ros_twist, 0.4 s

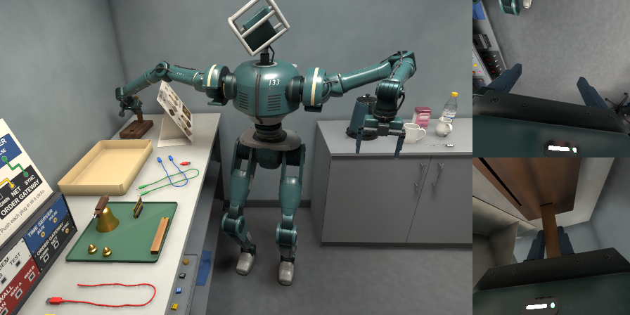R -152 -821 104, -65 -11 -75, 16 -99 1, 25. L 295 454 236, 0 0 -100, 0 100 0, 110. Base. Camera 1318 325 750, -82 -30 -49, -32 95 -4

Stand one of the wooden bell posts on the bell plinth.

right_twist: {linear: {x: 0.000, y: 0.000, z: -0.019}, angular: {x: 0.00, y: 0.00, z: 0.00}}
right_gripper: {position: 0.000}
left_twist: {linear: {x: 0.000, y: 0.000, z: 0.000}, angular: {x: 0.00, y: 0.00, z: 0.00}}
left_gripper: {position: 0.110}
cmd_vel: {linear: {x: 0.000, y: 0.000}, angular: {z: 0.000}}
